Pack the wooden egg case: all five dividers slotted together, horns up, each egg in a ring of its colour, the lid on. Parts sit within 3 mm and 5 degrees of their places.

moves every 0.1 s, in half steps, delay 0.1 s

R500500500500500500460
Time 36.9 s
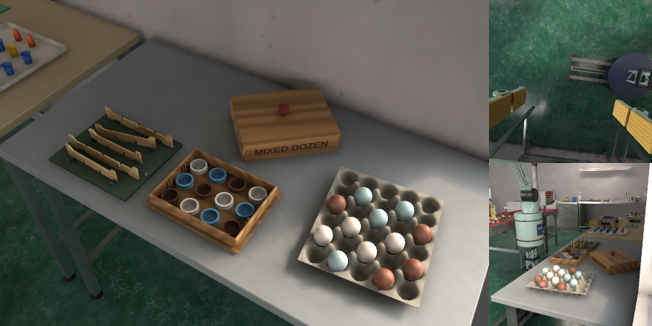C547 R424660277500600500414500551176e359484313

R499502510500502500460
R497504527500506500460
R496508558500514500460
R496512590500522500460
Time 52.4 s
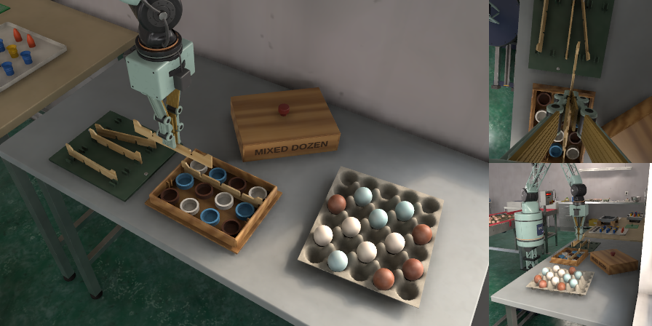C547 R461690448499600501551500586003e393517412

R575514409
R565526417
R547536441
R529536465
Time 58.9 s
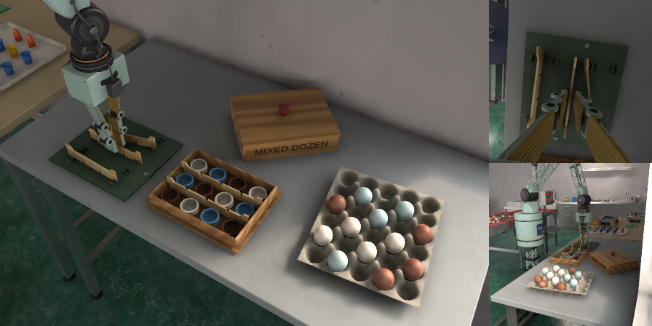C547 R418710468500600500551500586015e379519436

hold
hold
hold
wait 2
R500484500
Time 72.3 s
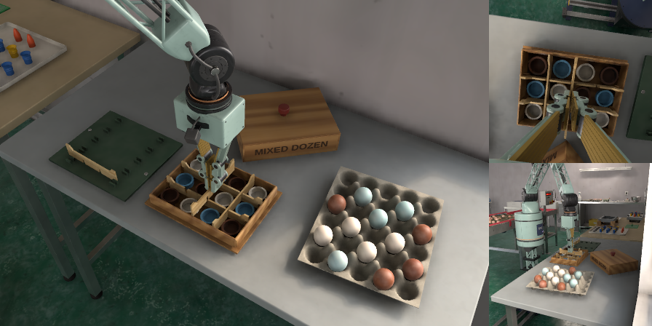C547 R484706430499600500414499552003e410533403

R500524500
R500516500
R500508500
hold
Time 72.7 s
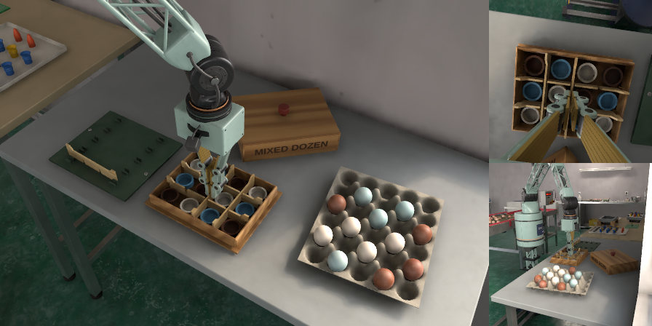C547 R484710430500600500414500552003e412537403

R500502500
hold
hold
R500502500500500500510
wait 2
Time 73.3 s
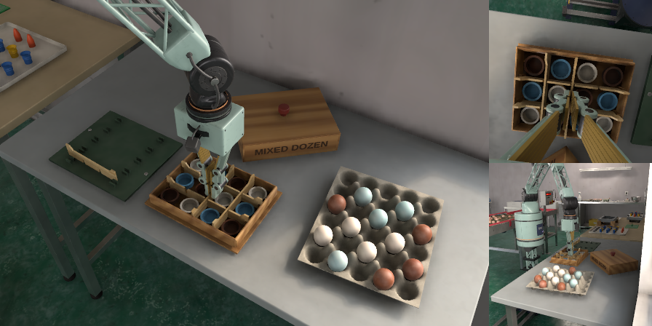C547 R484711430500600500414500552010e412537403

hold
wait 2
R500484500
R496464500500498500500
R481444504500490500500
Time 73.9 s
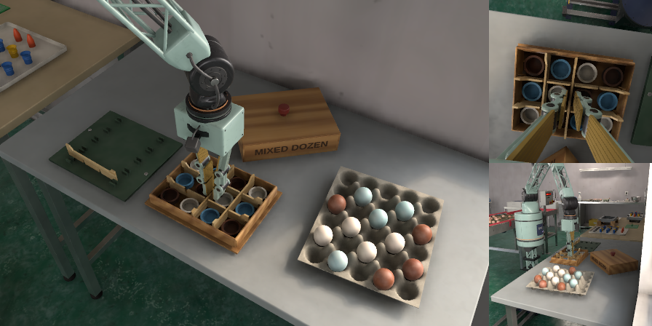C547 R484710430500600500414500552016e411536403

R462436510500478500500
R431450521500462500500
R408472529498448501500
R394492533498440501500
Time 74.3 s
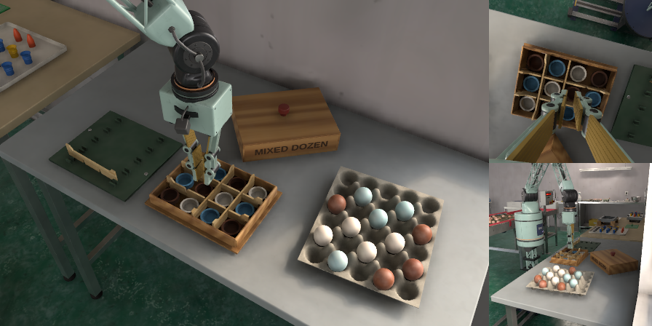C547 R476698432501600501407500538016e403525403

R390496533499438503500
R389498531499438503500
R390500533498438504500
R389502531499438505500
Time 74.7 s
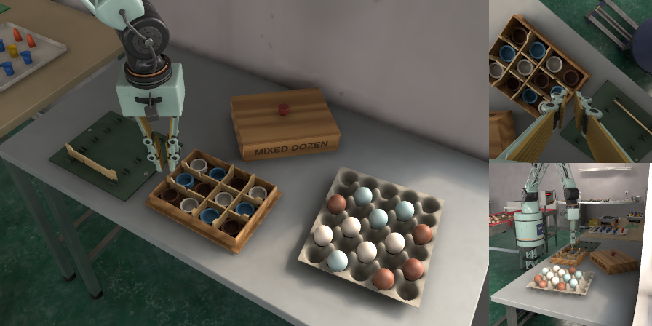C547 R454697439502600501400502494016e392515410

R390500533500440504500
R390502533500440504500
R390502533500438504500
R393504531499440505500
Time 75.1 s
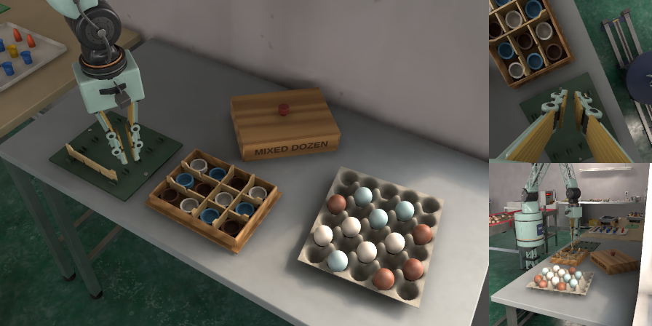C547 R431697446502600500413502451016e381508417

R400508530500444504500
R420514525500454504500
R444516516500468504500
R473514509500484504500
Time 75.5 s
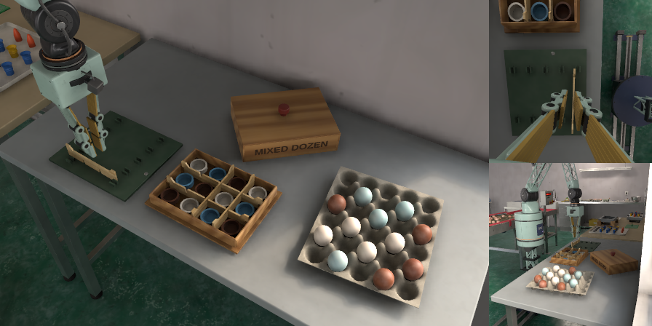C547 R410698452502600500439501421016e372505424

R488510502
hold
R500502500501500502500
hold
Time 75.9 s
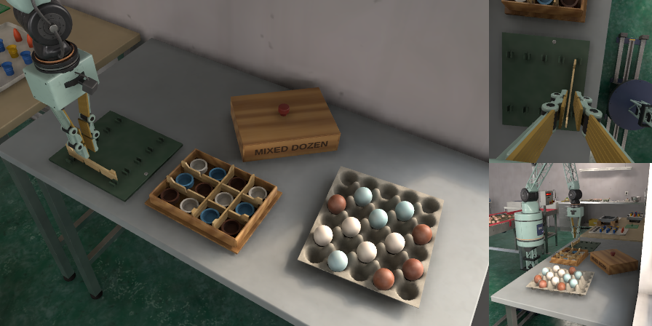C547 R406700453500600500445500416016e372506426

hold
R500508500
R500516500
R500530500
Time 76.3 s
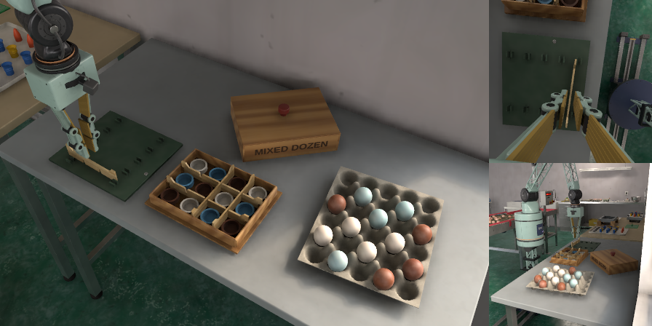C547 R406700453500600500445500416016e372506427

R499538498
R499538498
R500528500
R500516500
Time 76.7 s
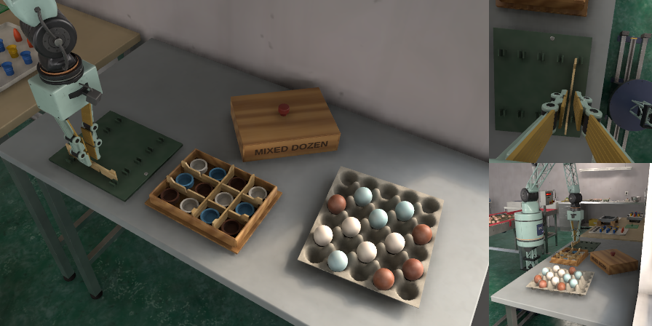C547 R406708453500600500445500416016e376511429

R500508500
R500502500
hold
hold
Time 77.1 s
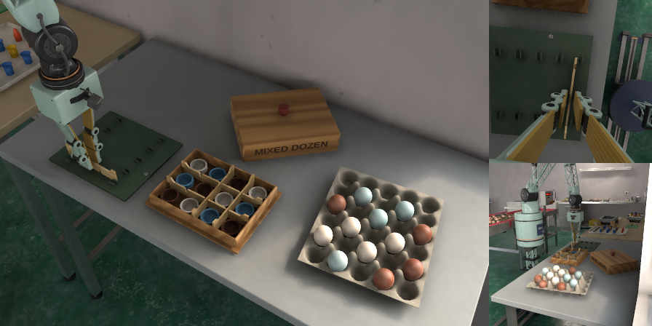C547 R406710453500600500445500416016e377513431

R500500500500500500484
hold
hold
hold
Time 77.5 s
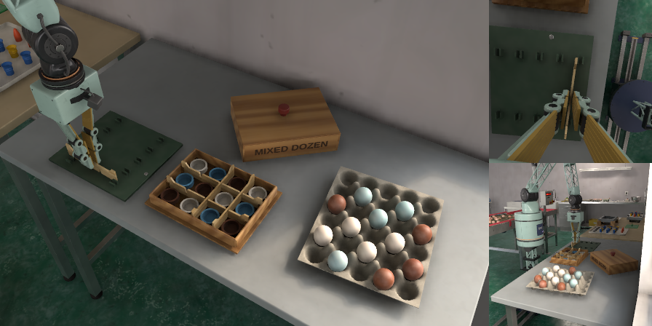C547 R406710453500600500445500416003e377513431

hold
hold
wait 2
R500482500
R500460500
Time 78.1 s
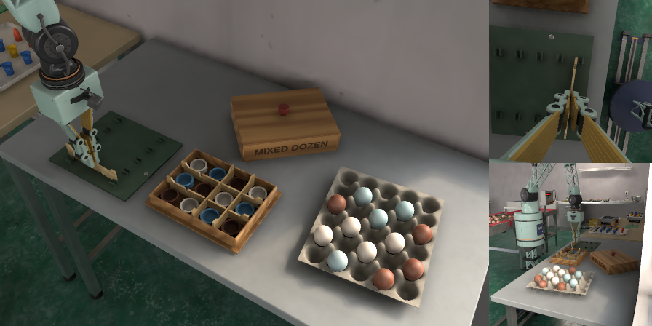C547 R406710453500600500445500416003e377513431

R507430496500504500500
R520416495498512501500
R544424489498530501500
R572448484498548501500
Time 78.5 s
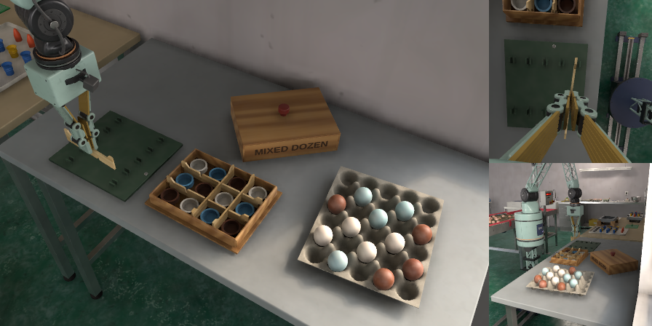C547 R409695452500600500440501420003e371504424

R592476480498560501500
R598492478500564500500
R600502477501566497500
R602502477500566496500
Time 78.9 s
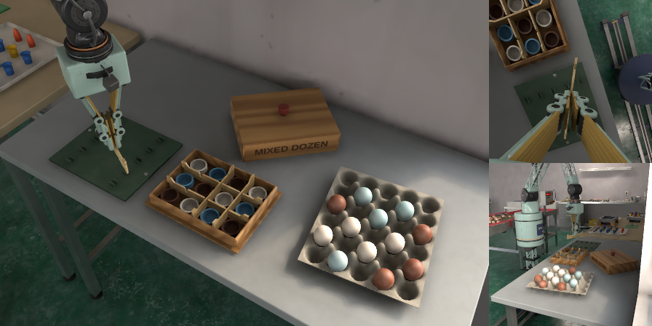C547 R427690448498600500412499453003e376503416

R602502477498566497500
R602502477498566497500
R600504477500566496500
R600506477500566496500
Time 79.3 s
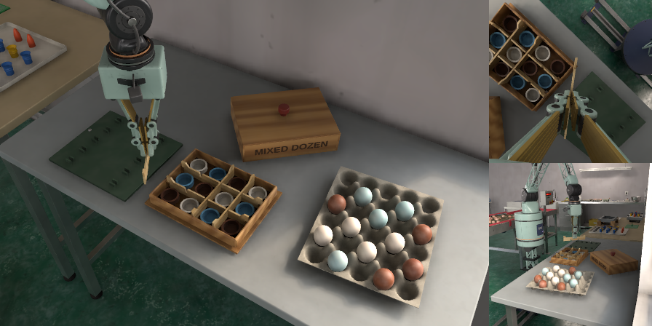C547 R448690443498600500400498500003e386510411

R595516476500564496500
R589526479500558496500
R567536485500544496500
R543538491500528496500
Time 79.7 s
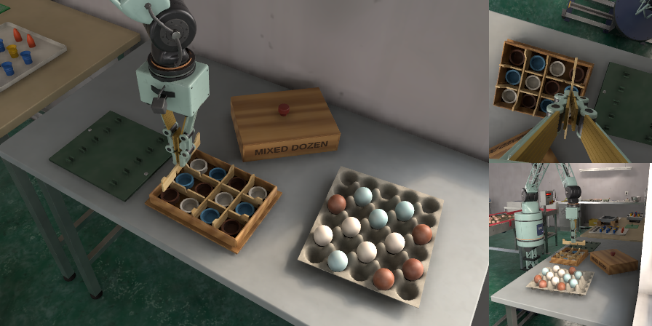C547 R468694438498600500410498543003e397519407

R520530495500514496500
R506514499
R500504500
hold
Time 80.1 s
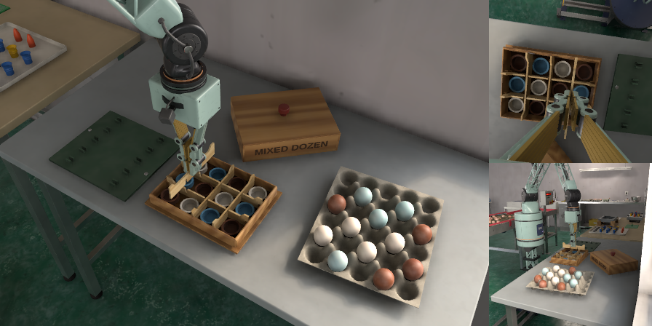C547 R472699438500600500414499552003e402525407

hold
R500504500
R500512500
R500522500
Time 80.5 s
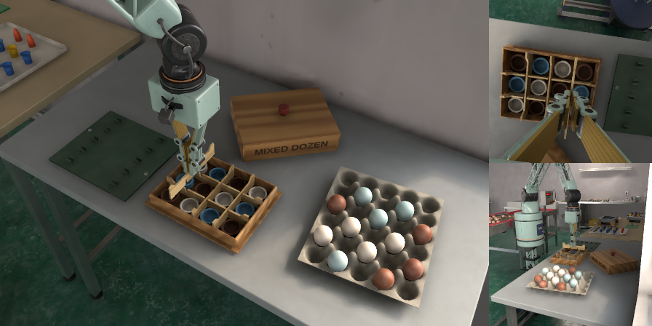C547 R472700438500600500414500551003e402525407

R500528500
R500534500
R500536500
R500532500
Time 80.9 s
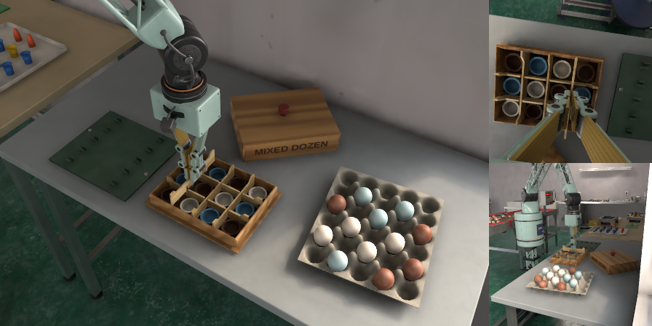C547 R472706438499600500414499551003e404528408

R500524500
R500514500
R500510500
hold
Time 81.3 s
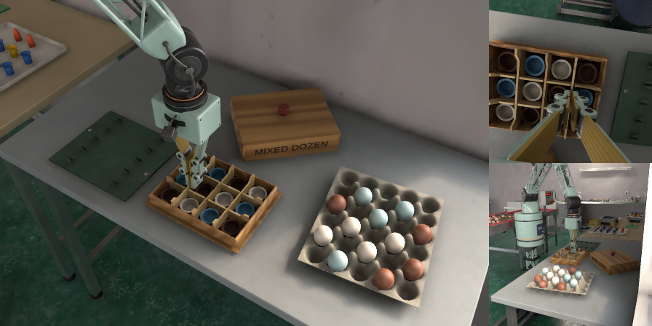C547 R472710438500600500414500551003e406532409

hold
hold
R498502501500500500510
hold
hold
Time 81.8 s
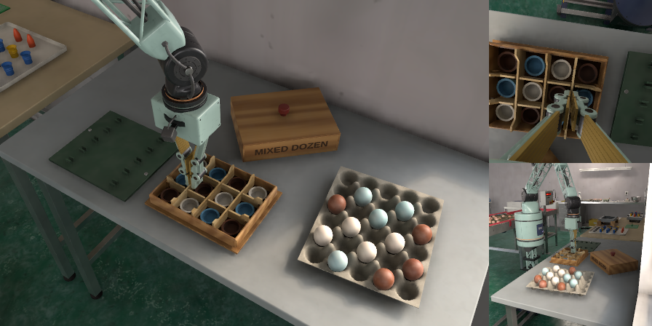C547 R472710438500600500414500551003e406532409

hold
hold
hold
hold
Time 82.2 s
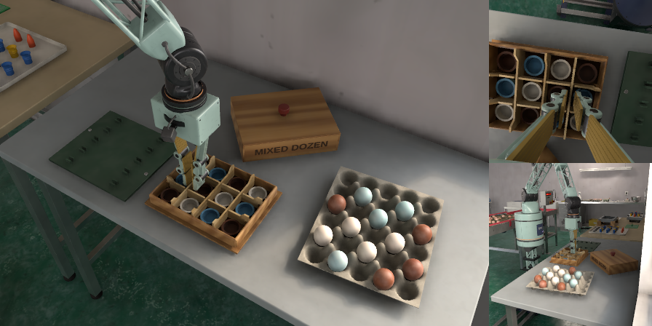C547 R472711438500600500414500551016e406532409

hold
hold
hold
hold
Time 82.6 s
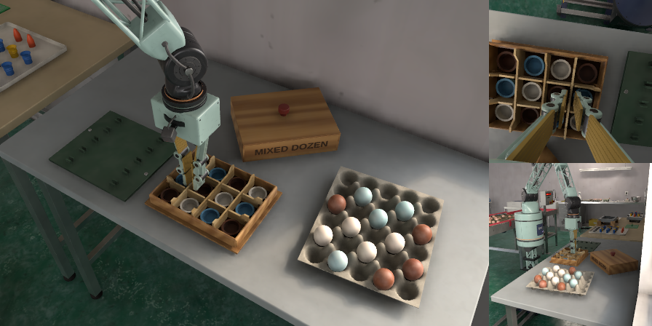C547 R472711438500600500414500551016e406532409

hold
hold
hold
hold
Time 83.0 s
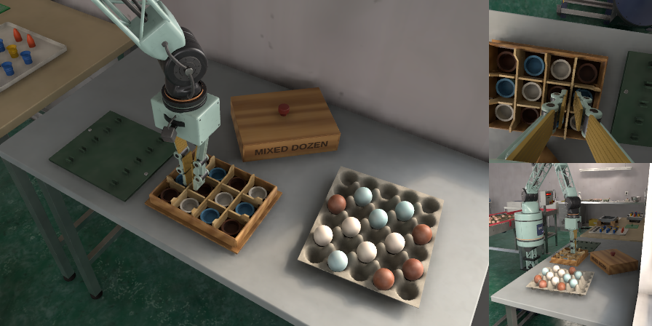C547 R472711438500600500414500551016e406532409

R502484499
R503466498498498501500
R512444493497490502500
R527438487493478504534
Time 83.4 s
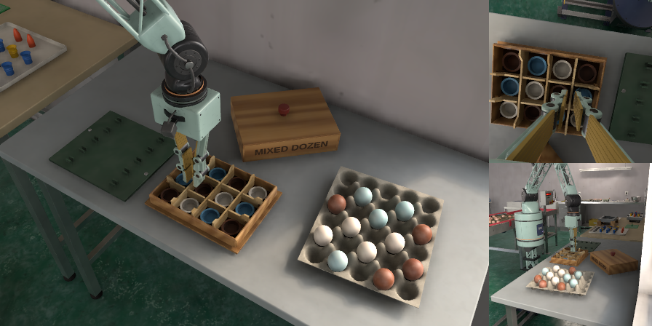C547 R472706437500600500413500550016e405530409

R547450478487462505500
R559474471481448506500
R569494468478442506500
R571498467477440504500
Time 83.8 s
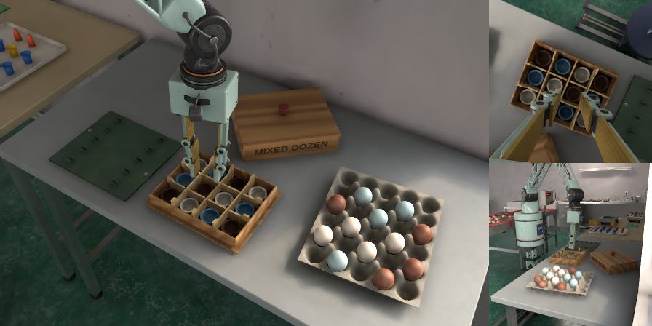C547 R482697432497599490402500522049e405530408

R571500467477440499500
R572504468476438495500
R571502467477438492500
R572502466478440490500
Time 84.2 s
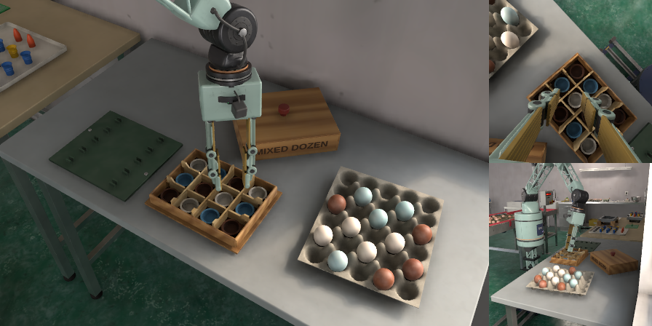C547 R497697425504597475402498478050e410539410

R573502467479440487500
R572500468479438484500
R572500468480438481500
R571500467482440480500
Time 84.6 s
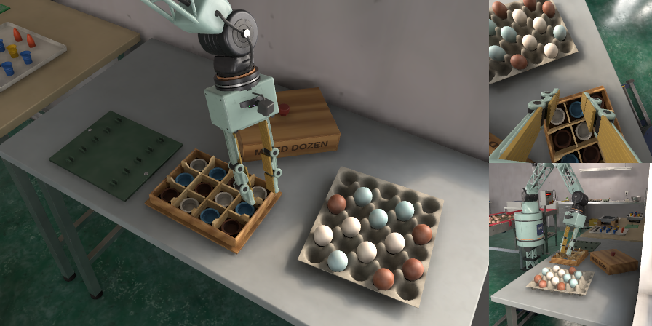C547 R512697418523592468421499439050e411541411

R570502469486442480500
R565502472489444481500
R548500479493456483500
R530500488496472489500
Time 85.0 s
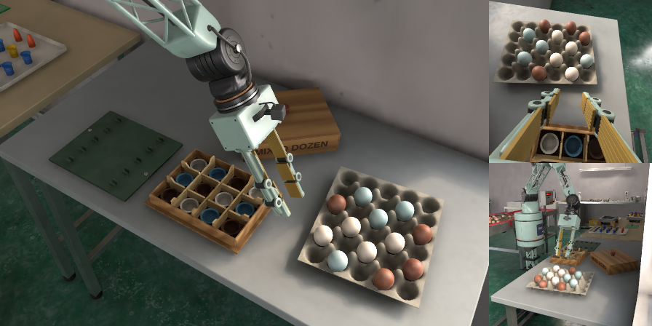C547 R526697412545585474451499413050e412539406

R514500497499486494500
hold
hold
hold
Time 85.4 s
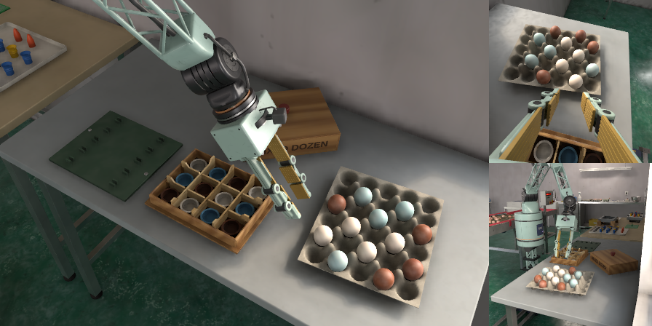C547 R529697411551583477459500409050e413538403

B500499500
B500491500
B500476500
B500462500
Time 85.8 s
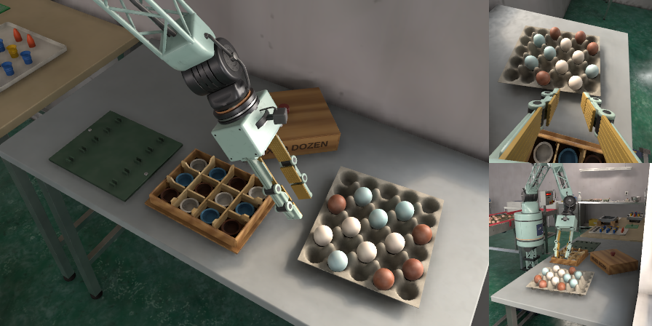C547 R530697410551583477459500409050e414538403

B500456500
B500460500
B500473500
hold
